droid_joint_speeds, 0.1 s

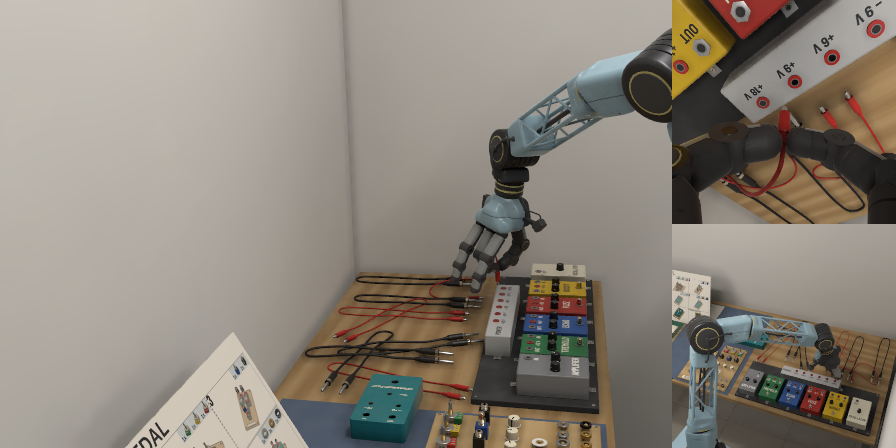R joints -24 30 -60 105 -148 -53 72, 671 -242 108, 15 -9 -99, 51 86 0, 2, tips 0 -14 159, 30 94 177, 0 12 161, -30 94 177. Torso joints 320. Base. Camera 241 1500 722, 41 -87 -27, -91 -41 -5

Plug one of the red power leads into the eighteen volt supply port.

[0.00, 0.00, 0.00, 0.00, 0.00, 0.00, 0.00, 1.00, 0.000, 0.000, 0.000, 0.000, 0.000, 0.000, 0.000, 0.000, 0.000, 0.000, 0.000, 0.000, 0.000, 0.000, 0.000, 0.00]
